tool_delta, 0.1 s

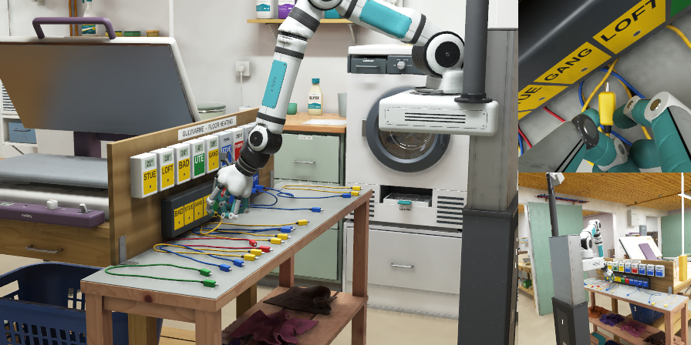R -122 502 2173, -55 81 22, 75 59 -30, 39, tips 0 28 101, 10 11 139, 16 22 108, -16 22 108, -12 -1 143. Base. Camera 562, 0 18 98, 100 0 0

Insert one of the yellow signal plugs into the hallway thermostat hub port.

R500496504501496494499t500500500i493497497m500500500r500500499l509503495 B500500500
